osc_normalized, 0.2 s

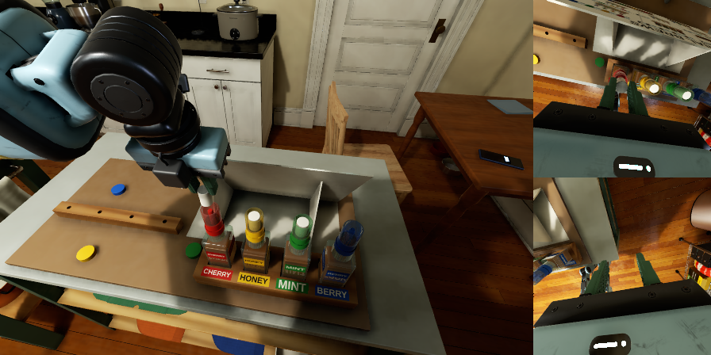R 360 -443 321, 0 0 -100, -17 -98 0, 49. L 419 99 302, 25 -4 -97, -16 -99 -1, 21. Base. Head -1 45. Camera 165 -1 573, 71 -1 -71, -2 -100 0

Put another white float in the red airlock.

[0.000, 0.000, 0.000, 0.000, 0.000, 0.000, 0.12, 0.001, -0.007, -0.062, -0.014, 0.014, 0.001, 0.73, 0.000, 0.000, 0.000, 0.000, 0.000]
